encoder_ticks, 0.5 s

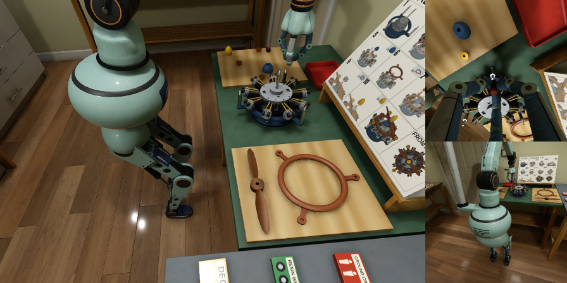R joints 9 26 100 2 45 50, 488 -74 938, 1 1 -100, 49 -87 0, 14, tips 0 -18 146, 8 4 142, -16 10 146. Torso joints 269. Base. Camera 194 -765 1342, 3 67 -74, 100 -8 -4
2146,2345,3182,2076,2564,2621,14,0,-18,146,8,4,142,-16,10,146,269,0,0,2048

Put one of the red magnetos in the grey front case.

2266,2362,3196,2097,2539,2486,0,0,-4,139,2,2,139,-2,-6,136,269,0,0,2048
